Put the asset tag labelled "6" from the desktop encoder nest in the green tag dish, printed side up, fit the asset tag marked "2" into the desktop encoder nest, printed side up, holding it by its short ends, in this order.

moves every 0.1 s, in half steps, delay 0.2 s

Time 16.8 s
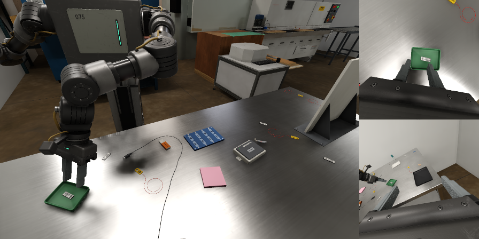C536 R311567366532540414405517473110e271564479 L430609321484591461408500538042e494534376

L609500555502502501500
L610500557502504501503
L608502556
L609502555501504498500
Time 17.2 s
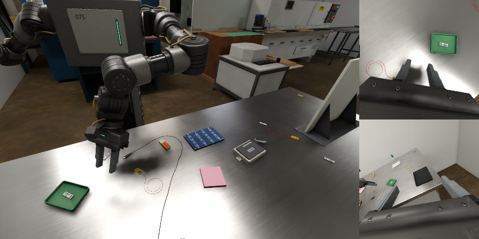C536 R311567366532540414405517473110e271564479 L454607333483590461409500540042e518534383

L609502555
L608502556
L608502556502502501500e596490579
L608500556502504501500
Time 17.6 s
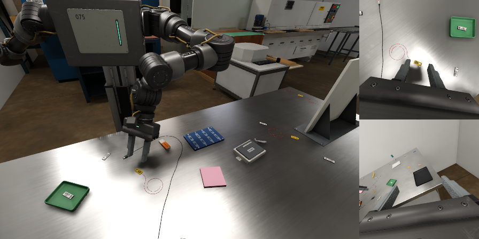C536 R311567366532540414405517473110e271564479 L473608342483591461409501542045e539534396

L609498555500504500500
L606500555
L609500555500502500500
L608500556502504501500
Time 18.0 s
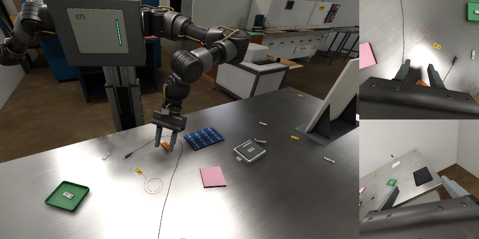C536 R311567366532540414405517473110e271564479 L495608353482591462410501544045e556532415

L609500555
L606500555500502500500
L606502555500502500500
L606502555500504500500
